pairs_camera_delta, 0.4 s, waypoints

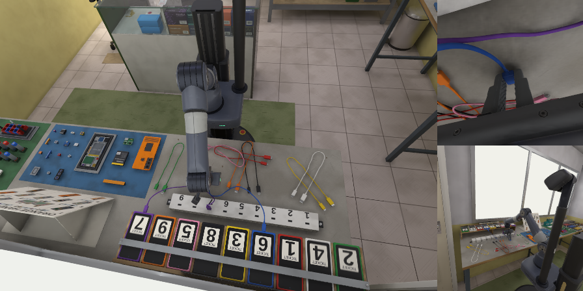R -36 127 983, 13 4 99, -99 -6 13, 15. Base. Camera 908, -8 -54 -84

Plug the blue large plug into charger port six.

position x=-2 y=-70 z=-145 rotation rx=-25.1 ry=-2.3 rz=+4.3 grip=-15 | base forward=+0 left=+0 turn_left=+0.0
